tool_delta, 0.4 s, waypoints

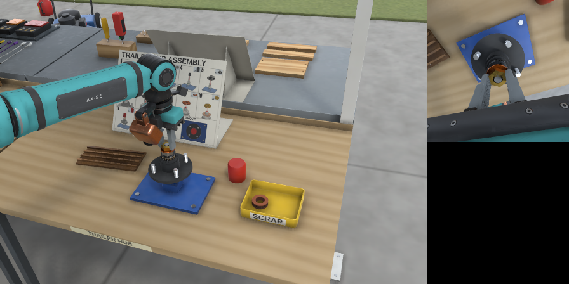R -174 685 946, 0 100 0, 89 0 -45, 27. Base. Camera 863, -3 59 81, 100 6 0

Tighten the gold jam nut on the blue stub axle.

R500501500500500510473
